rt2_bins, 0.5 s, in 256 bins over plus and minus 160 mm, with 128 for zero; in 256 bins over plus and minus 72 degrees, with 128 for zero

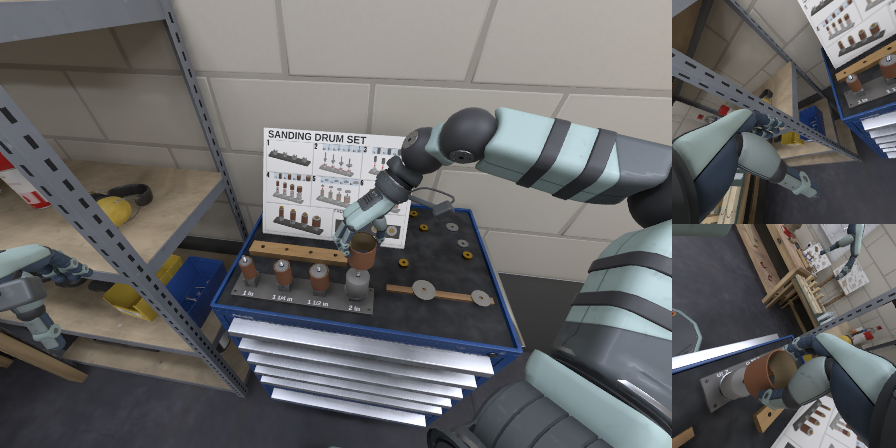R 409 -205 186, -1 0 -100, 12 99 0, 48, tips 13 8 105, 20 69 105, 5 68 105, -8 36 47. L 398 198 273, 1 -1 -100, -100 0 -1, 81, tips 13 10 103, 18 -89 104, 3 -89 105, -11 -90 102. Base. Camera 129 -32 549, 67 -29 -68, -39 -92 0

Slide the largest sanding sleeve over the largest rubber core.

0 127 131 126 128 128 128 150 128 128 128 128 128 128 128 128 128 128 128 128 128 128 128 128 128 128 0 128 128 128 128 128 128 128 128 128 128 128 128 128 128 128
